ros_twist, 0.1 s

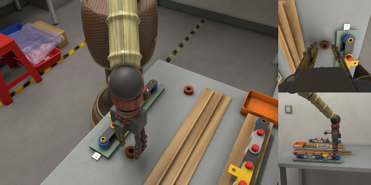R 348 -668 828, 0 1 -100, -98 19 0, 53. Base. Camera 531 -1027 1481, -27 64 -72, 93 37 -1

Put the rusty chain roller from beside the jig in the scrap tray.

twist: {linear: {x: -0.001, y: -0.001, z: -0.005}, angular: {x: 0.00, y: 0.00, z: 0.00}}
gripper: {position: 0.052}
cmd_vel: {linear: {x: 0.000, y: 0.000}, angular: {z: 0.00}}
